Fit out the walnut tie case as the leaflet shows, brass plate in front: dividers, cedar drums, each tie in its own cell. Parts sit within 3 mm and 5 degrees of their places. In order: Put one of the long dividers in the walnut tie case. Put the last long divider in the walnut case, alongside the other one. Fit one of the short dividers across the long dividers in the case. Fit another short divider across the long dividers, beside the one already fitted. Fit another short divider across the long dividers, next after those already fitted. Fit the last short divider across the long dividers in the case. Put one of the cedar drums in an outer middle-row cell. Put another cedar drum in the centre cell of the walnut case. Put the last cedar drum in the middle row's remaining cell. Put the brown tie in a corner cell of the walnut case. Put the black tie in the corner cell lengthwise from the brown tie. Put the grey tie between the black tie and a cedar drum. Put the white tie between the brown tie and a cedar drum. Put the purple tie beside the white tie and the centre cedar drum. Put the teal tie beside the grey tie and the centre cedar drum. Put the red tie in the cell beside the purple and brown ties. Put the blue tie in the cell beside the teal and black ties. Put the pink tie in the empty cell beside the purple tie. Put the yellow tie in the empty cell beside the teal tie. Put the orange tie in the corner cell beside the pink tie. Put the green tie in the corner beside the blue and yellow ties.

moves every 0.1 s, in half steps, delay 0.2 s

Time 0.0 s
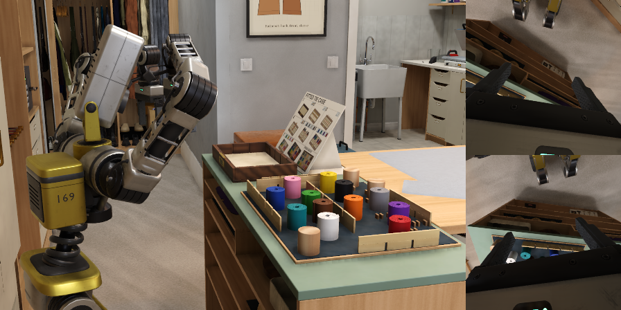C514 R467575624500600500445500584110e481543557 L439585675500600501446499584110e384543720

hold
R500494500 L500494500
R500482500e500482500 L500482500e500482500
R500466500e500464500 L500466500e500464500
R500454500e500454500 L500454500e500454500
R500446500e499454501 L500446500e501454499
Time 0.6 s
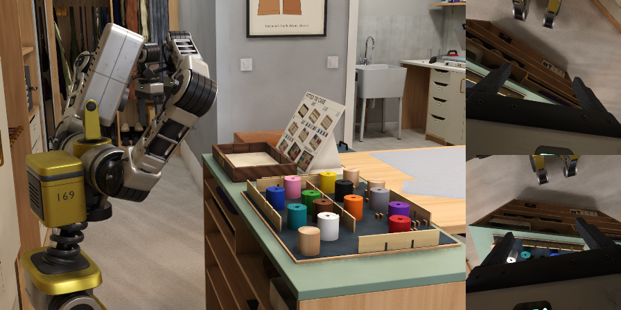C514 R467571624500600500445500584110e481539557 L439580675500600501446499584110e384539720

R500450500e499456501 L500450500e501456499
R500456500e500458500 L500456500e500458500
R500460500e500458500 L500460500e500458500
R500466500e501460499 L500466500e499458501
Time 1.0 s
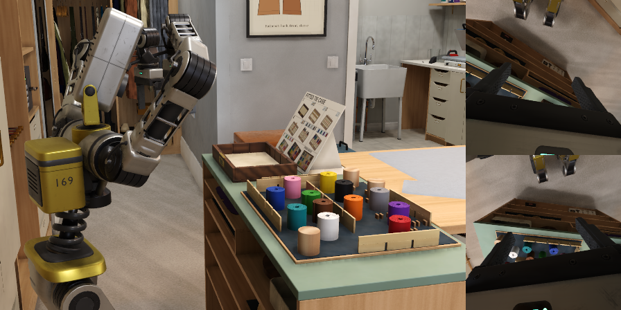C514 R467560624500600500445500584110e480530557 L439570675500600501446499584110e384530720

R500480500e503470497 L500480500e500468503
R500494500
hold
hold
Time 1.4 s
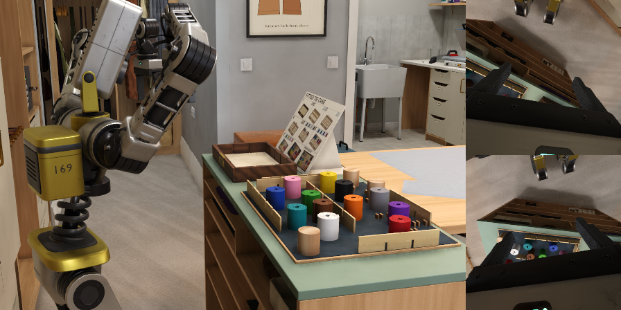C514 R467555624500600500445500584110e481523557 L439565675500600501446499584110e384523720

hold
hold
B501500497
B505500488
B509500476
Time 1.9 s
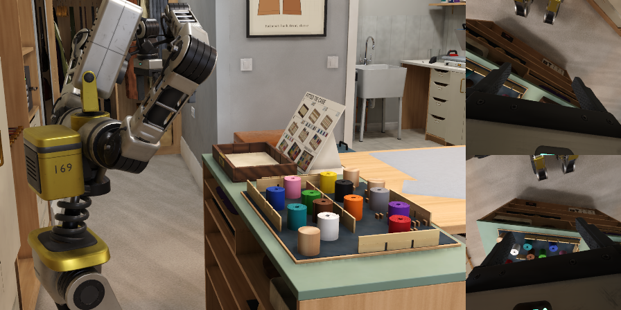C514 R467555624500600500445500584110e481523557 L439565675500600501446499584110e384524720

R503500500 B514500465
B518499454
L501500499 B522499444
B525498436
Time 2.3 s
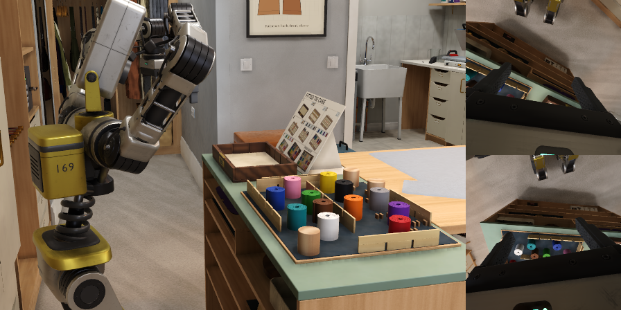C514 R471555621500600500452500588110e479523552 L447565674500600501452499588110e399524724

R501500499 B528498430
B530498425
B530498422
B530498421
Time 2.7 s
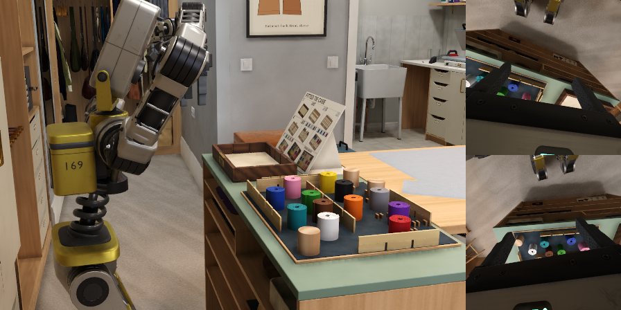C514 R480555611500600500470500595110e474524542 L466565668500600501471499596110e431524727

B530498422
B530498424
B528498429
B525498435
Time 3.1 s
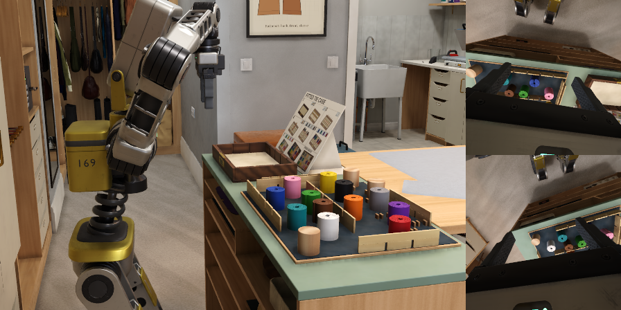C514 R487555598500600500493500600110e465524532 L488565657500600501494499600110e466524722

B522499443
B519499453
B515500463
B510500474
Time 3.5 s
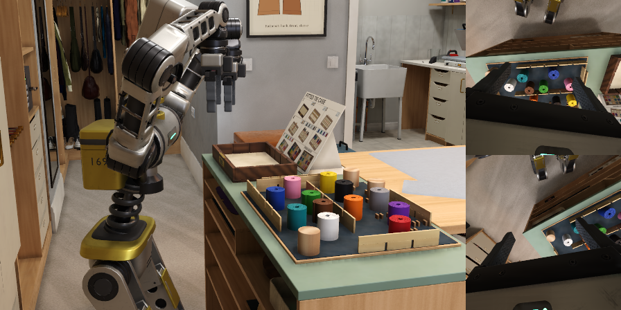C514 R491555586500600500512500599110e458524526 L502565644501600501512499599110e491524713

R499500501 L499500501 B505500486
hold
hold
hold
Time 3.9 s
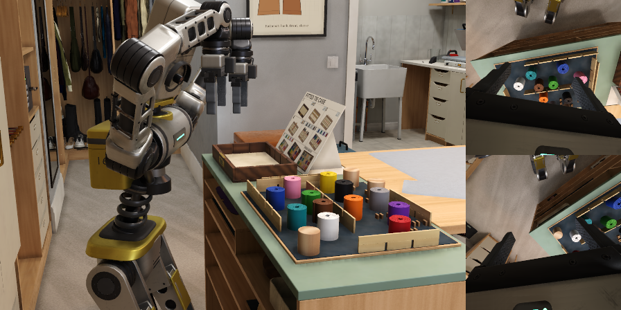C514 R492555582500600500518500598110e456524524 L507565639501600501519499598110e499524710

hold
hold
L511510502500492500460
L523520504499482501460
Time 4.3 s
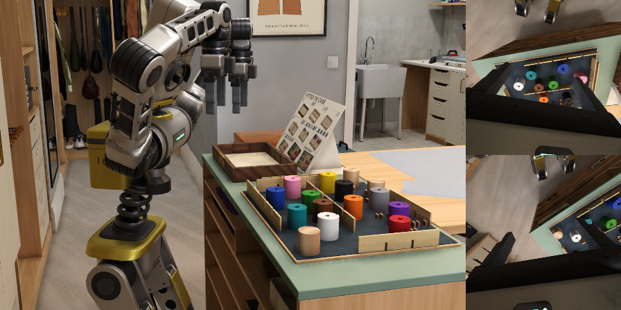C514 R492555583500600500518500598110e456523525 L507565640501600501518499598110e498524710

L534532506499472501460
L542538507500464500460
L544540507500462500461
L546540508500462500500e504506504
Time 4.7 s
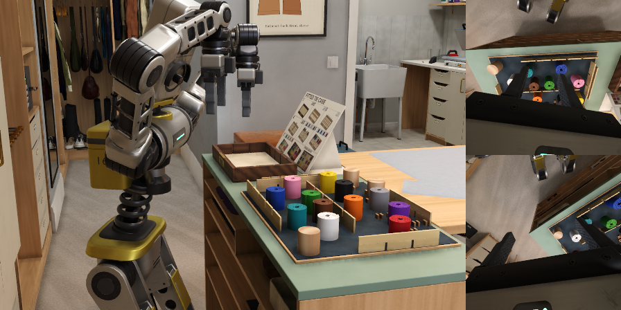C514 R492555583500600500518500598110e456523525 L514571641500600500499500600030e500526711

L546540508501462499500
L546540508501462499500
L546540508500462500500
L546540508499462499500
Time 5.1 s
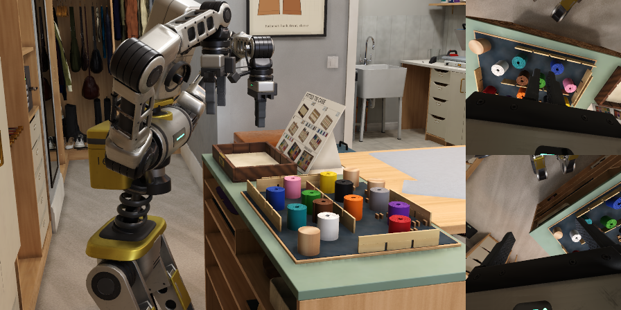C514 R492555583500600500518500598110e456524525 L523580642500600501472499596013e502527711

L546540508499462499500
L544540507500462500500e511504494
L546542508500462500500e511504491
L546540508500464500500
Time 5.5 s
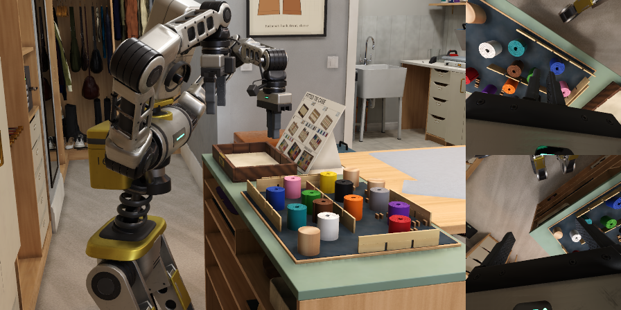C514 R492555583500600500518500598110e456523525 L533589644500600500446500584013e505530711

L546540508500464500500
L544540507501462499500e522518493
L544542507501462499500e527526497
L546540508500462500500e527526497
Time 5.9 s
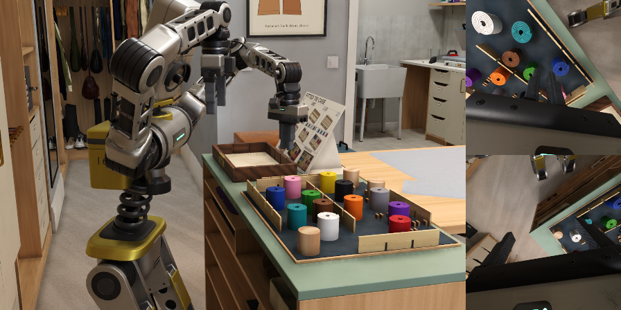C514 R492555583500600500518500598110e456524525 L543597646500600500425500566013e509532709

L546540508500462500500e528530498
L546540508500462500500e527530497
L546542508500462500500e525530496
L546542508500462500500e527536497
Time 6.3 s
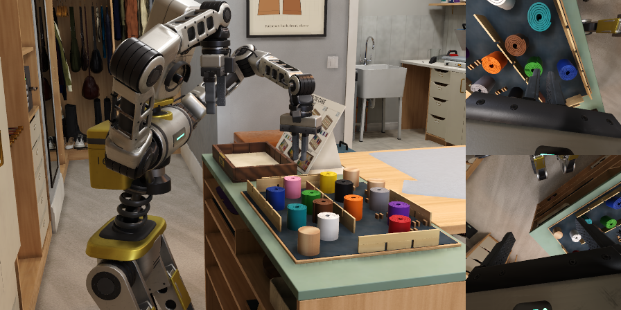C514 R492555583500600500518500598110e456523525 L553606648500600500409499542013e515539708

L546540508501464499500e524532494
L546540508500464497500e519526490
L544540507499462499500e521530492
L546540508500462500500e524536491
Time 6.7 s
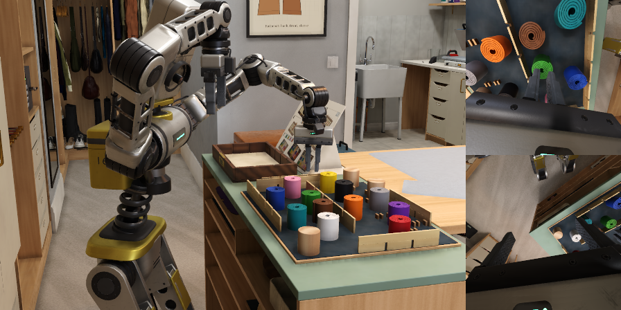C514 R492555583500600500518500598110e456524525 L563615649500600500401500516013e521545706

L545540510500462500500
L543540509501464499500
L534532506501472499500
L524522503500480500500
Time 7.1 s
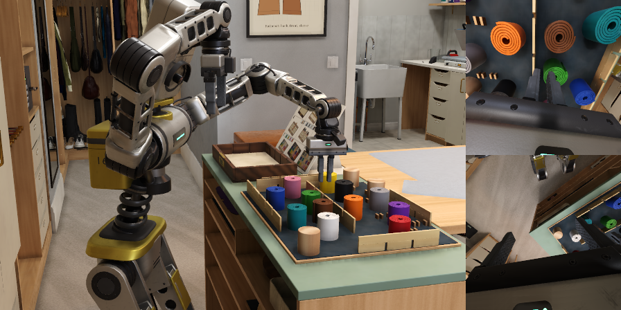C514 R492555583500600500518500598110e456523525 L572624651500600500401500488013e525552704

L511510502
hold
hold
L500500500
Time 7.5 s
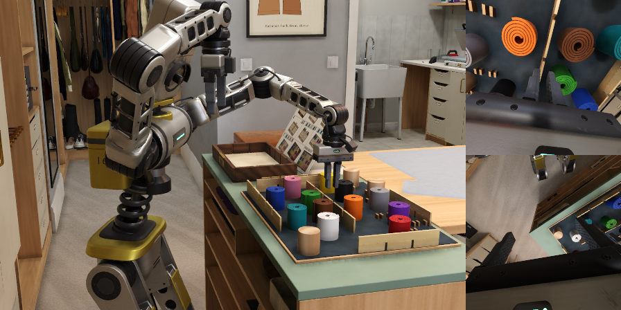C514 R492555583500600500518500598110e456523525 L575626652500600500402500479013e527554702

hold
L500510503
L500522506499500499500e502516510
L499536504e505530515
L500544503
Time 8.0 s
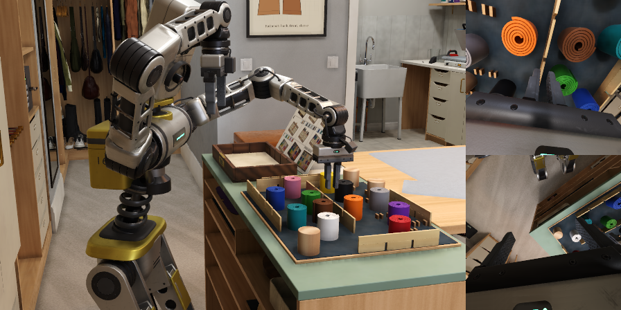C514 R492555583500600500518500598110e456524525 L575629652500600500402500479013e527555703

L500548500
L500550500
L500542500
L500532500
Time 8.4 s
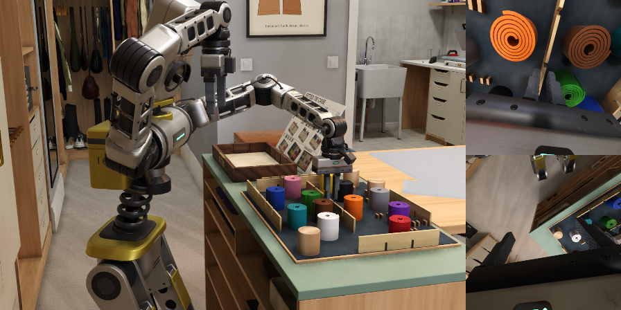C514 R492555583500600500518500598110e456523525 L575638653500600499402500479013e529561704

L500518500
hold
hold
L500498500500498500487
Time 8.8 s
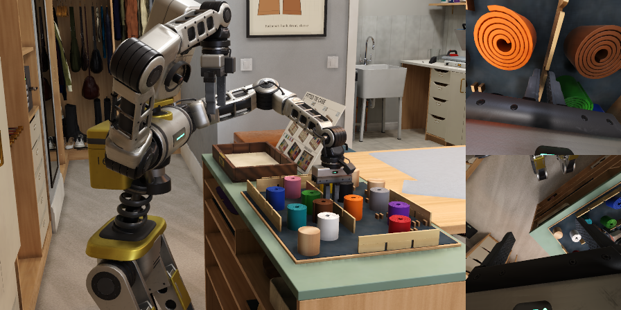C514 R492555583500600500518500598110e456523525 L575643653500600500402500479013e529563703

hold
L501500499
hold
hold
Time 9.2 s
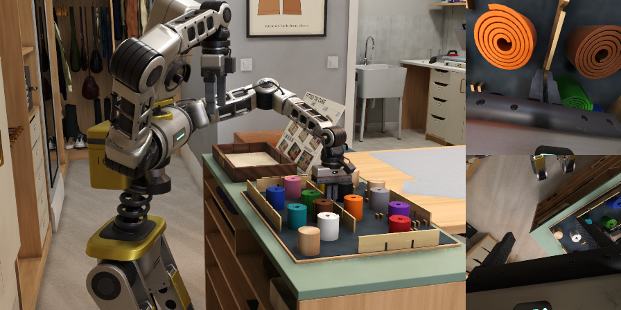C514 R492555583500600500518500598110e456523525 L575643653500600499402500478004e529563703

hold
L500474500
L499446501
L495420514
L489412533
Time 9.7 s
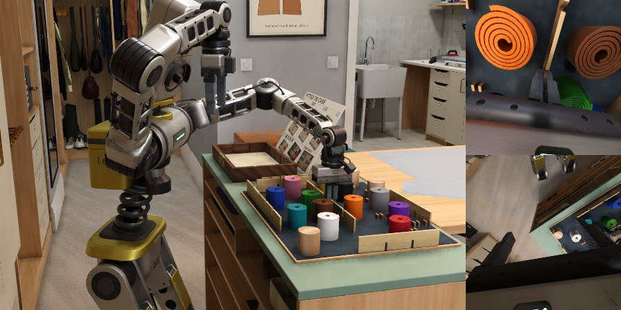C514 R492555583500600500518500598110e456523525 L575639653500600499402500478004e528561704

L481428561
L474458587e456480571
L469484601e451504582
L468496605501502501500e447524587
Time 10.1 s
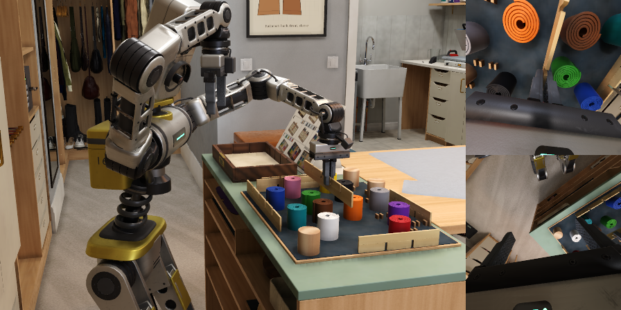C514 R492555583500600500518500598110e456523525 L572624662501600499402501478004e521555715

L467500607
L468500605
L467500604e439542569
L468500605e437544562
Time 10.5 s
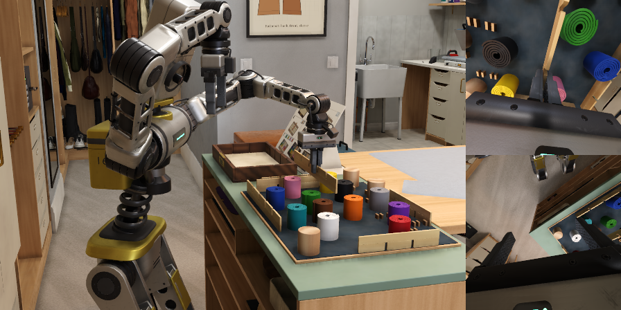C514 R492555583500600500518500598110e456523525 L566622685500600500402500479004e509560733

L469502608e433538555
L468500605
L467500604
L468500605500500500500
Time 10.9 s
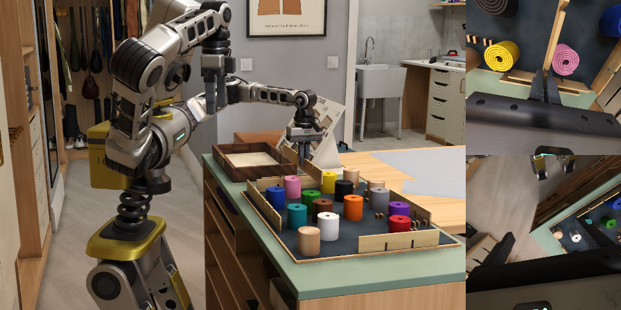C514 R492555583500600500518500598110e456523524 L559623707500600500402500479004e494569745

L468500605
L468500605
L468500605
L470500607
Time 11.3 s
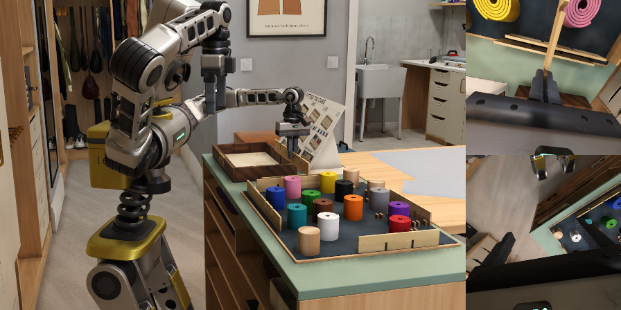C514 R492555583500600500518500598110e456523524 L552622730500600499402500479004e481578751

L470500607
L470500604e475526502
L468500605
L468500605
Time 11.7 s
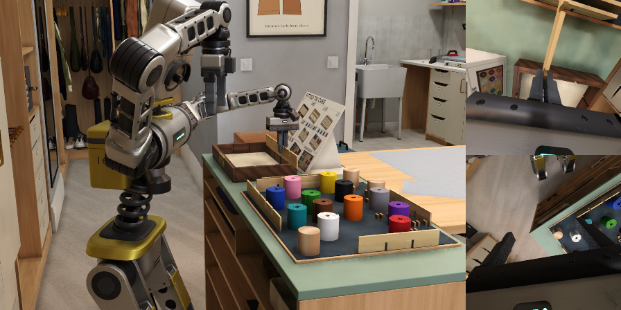C514 R492555583500600500518500598110e456523524 L545623753500600499402500479004e474584753

L468500605
L471500605503502500500
L471504605
L472512598
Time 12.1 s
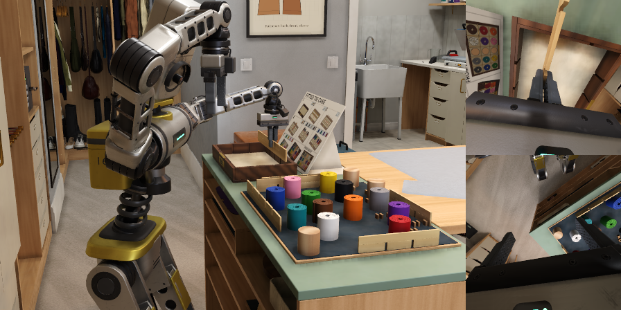C514 R492555583500600500518500598110e456524525 L538623775500600499402500479004e472585753

L482524569
L491532540
L498522517
hold
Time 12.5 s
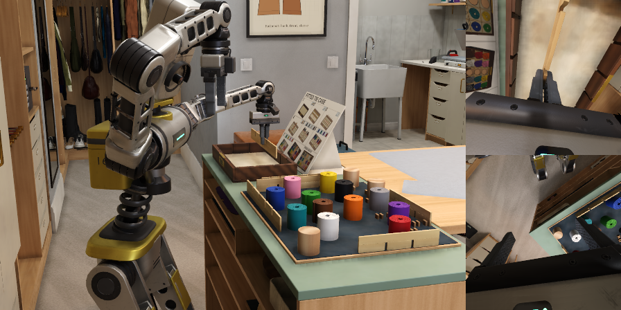C514 R492555583500600500518500598110e456524525 L533627792500600499402500480004e474583753

hold
hold
L497506500500498500500
L493514499500496500500
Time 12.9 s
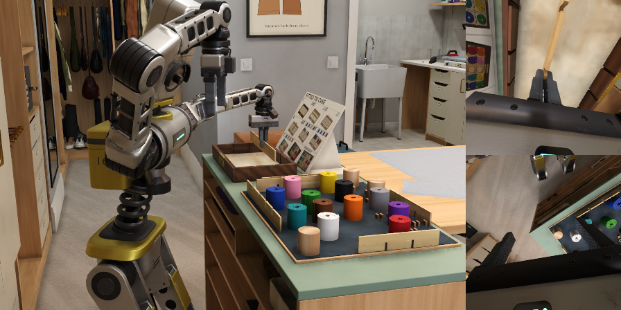C514 R492555583500600500518500598110e456524525 L533629794500600500402500480004e474583753

L493518499
L497520500
L500526500
L499534501e499514499
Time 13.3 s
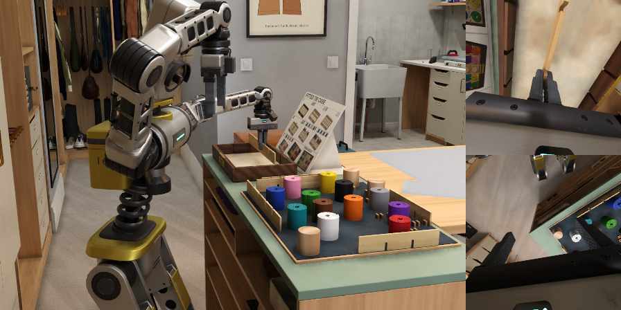C514 R492555583500600500518500598110e456524525 L532632794501600499402500478004e472584753

L499540501e497516500
L500540500e494506500
L499540501
L499548501
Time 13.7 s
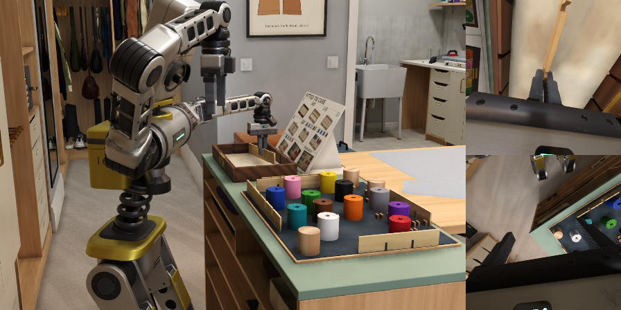C514 R491555582500600500518500598110e456523525 L531636794501600500402501478005e472585753

L499548501
hold
hold
L499514504
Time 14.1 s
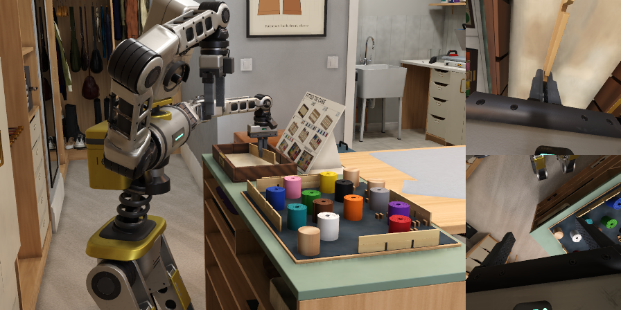C514 R491556582500600501518499598110e456523524 L532638793501600501402501478004e472585753

L499494504
L499472504
L500452500
L500448497
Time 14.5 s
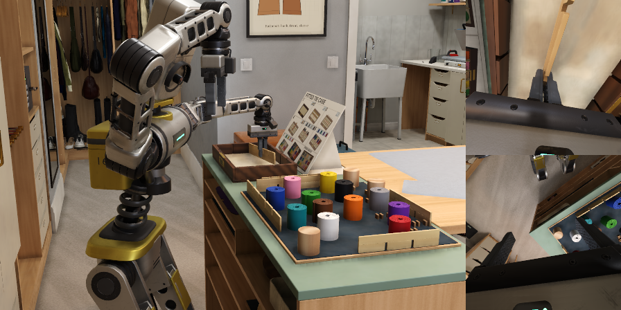C514 R492556583500600500518500598110e456524525 L532636794500600500402500478004e472586753

L501458499
L501476501
hold
hold
